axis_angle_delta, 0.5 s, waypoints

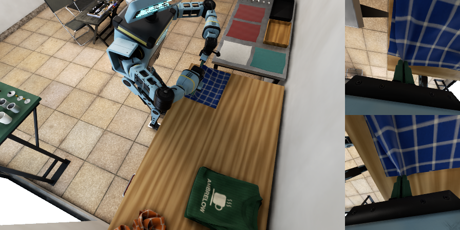R 414 -119 863, -9 0 -100, 99 -6 -9, 2. L 391 172 867, -21 1 -98, -6 -100 1, 2. Base. Camera 621 -856 1852, -24 45 -86, 92 38 -5

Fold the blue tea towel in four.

right position: -0.9 0.0 -2.8; rotation: -0.02 -1.00 0.01 2.9; gripper: 0.0
left position: -1.1 -0.1 -2.9; gripper: 0.0
base: 0.0 0.0 0.0
